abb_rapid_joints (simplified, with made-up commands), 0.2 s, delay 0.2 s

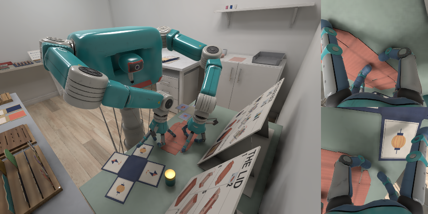R joints 83 19 -101 94 83 -74 -75, 353 -61 14, -4 -20 -98, -98 20 0, 22, tips 0 -18 111, 92 0 112, 0 17 111, -98 0 106. L joints 74 26 -89 74 94 -70 -105, 441 82 3, -20 -6 -98, 94 26 -21, 24, tips 0 20 111, 93 0 111, 0 -18 111, -92 0 112. Torso joints 459. Base. Camera 760 -350 508, -67 53 -52, 65 76 -5
T_ROB_R: MoveAbsJ [83.3,19.1,-101.1,94.5,82.9,-73.6,-74.8], v10, fine, tool0;
T_ROB_R: g_MoveTo 21.7;
T_ROB_R: Set_thumb [0.0,-17.8,111.3];
T_ROB_R: Set_index [92.3,0.0,112.0];
T_ROB_R: Set_middle [0.0,17.3,110.9];
T_ROB_R: Set_ring [-98.3,0.0,106.3];
T_ROB_L: MoveAbsJ [73.5,26.0,-89.2,73.9,93.9,-69.9,-104.8], v10, fine, tool0;
T_ROB_L: g_MoveTo 23.8;
T_ROB_L: Set_thumb [0.0,19.6,111.2];
T_ROB_L: Set_index [93.1,0.0,111.3];
T_ROB_L: Set_middle [0.0,-17.6,111.1];
T_ROB_L: Set_ring [-92.1,0.0,112.1];
Set_torso [458.9];
Set_base [0.0,0.0,0.0];

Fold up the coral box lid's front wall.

T_ROB_R: MoveAbsJ [83.2,17.1,-102.2,91.8,84.4,-76.1,-75.5], v60, fine, tool0;
T_ROB_R: g_MoveTo 22.1;
T_ROB_R: Set_thumb [0.0,-18.0,111.5];
T_ROB_R: Set_index [95.8,0.0,108.6];
T_ROB_R: Set_middle [0.0,17.6,111.0];
T_ROB_R: Set_ring [-66.0,0.0,126.6];
T_ROB_L: MoveAbsJ [72.3,24.0,-86.3,66.5,100.8,-75.5,-112.6], v150, fine, tool0;
T_ROB_L: g_MoveTo 22.2;
T_ROB_L: Set_thumb [0.0,17.7,112.3];
T_ROB_L: Set_index [96.4,0.0,108.1];
T_ROB_L: Set_middle [0.0,-17.7,111.5];
T_ROB_L: Set_ring [-95.9,0.0,108.3];
